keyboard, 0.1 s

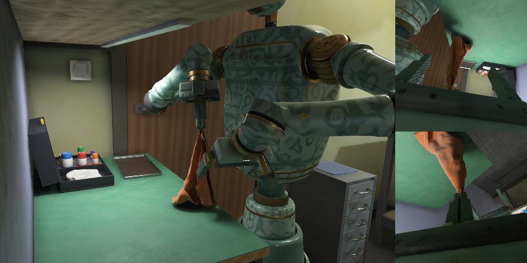R 13 145 840, 5 89 -45, 99 -11 -10, 2. L 70 225 674, -25 67 70, -95 -1 -33, 110. Base. Camera 404, 1 19 98, 100 -3 0

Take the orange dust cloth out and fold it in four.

L> x1
